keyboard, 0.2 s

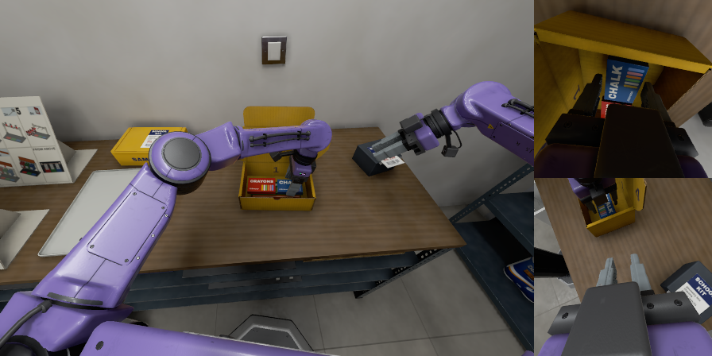R 318 379 424, -64 75 13, 20 0 98, 26. L 80 525 425, -21 98 0, -1 0 -100, 64. Base. Head 7 49. Camera 579, 0 76 65, 100 0 0

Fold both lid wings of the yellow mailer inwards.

R> a15 r1 w11 q2 L> r23
